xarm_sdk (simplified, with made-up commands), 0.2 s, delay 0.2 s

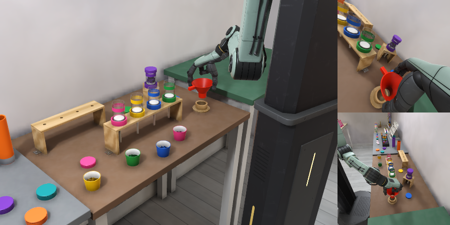R 508 -176 125, 0 0 -100, 87 50 0, 84, tips 19 5 149, 31 111 150, 8 107 150, -13 50 69. Camera -603 738 733, 74 -49 -47, -54 -84 2
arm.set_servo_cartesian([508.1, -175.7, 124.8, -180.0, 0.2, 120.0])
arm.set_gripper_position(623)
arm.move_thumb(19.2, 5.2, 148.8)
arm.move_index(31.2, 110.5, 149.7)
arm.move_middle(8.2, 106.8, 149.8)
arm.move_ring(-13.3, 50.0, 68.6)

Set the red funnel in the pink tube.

arm.set_servo_cartesian([502.4, -145.5, 212.1, -179.9, 0.0, 120.0])
arm.set_gripper_position(510)
arm.move_thumb(20.2, 17.6, 149.5)
arm.move_index(30.3, 101.6, 150.6)
arm.move_middle(8.2, 102.8, 148.8)
arm.move_ring(-13.3, 52.0, 67.6)
